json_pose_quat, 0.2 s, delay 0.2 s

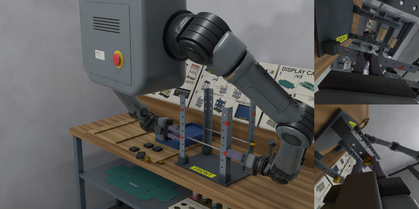R 424 -19 128, -5 100 -1, -90 -4 44, 31. L 410 262 127, 5 -100 0, 11 0 99, 19. Base. Camera -687 -983 754, 59 75 -28, 79 -62 -1
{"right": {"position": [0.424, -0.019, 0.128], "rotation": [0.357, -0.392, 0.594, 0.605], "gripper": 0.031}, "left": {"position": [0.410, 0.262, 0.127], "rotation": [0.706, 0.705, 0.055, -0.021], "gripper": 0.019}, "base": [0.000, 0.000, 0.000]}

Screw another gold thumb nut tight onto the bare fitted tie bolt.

{"right": {"position": [0.423, -0.018, 0.127], "rotation": [0.465, -0.496, 0.511, 0.526], "gripper": 0.019}, "left": {"position": [0.410, 0.262, 0.129], "rotation": [0.694, 0.687, 0.169, -0.135], "gripper": 0.000}}
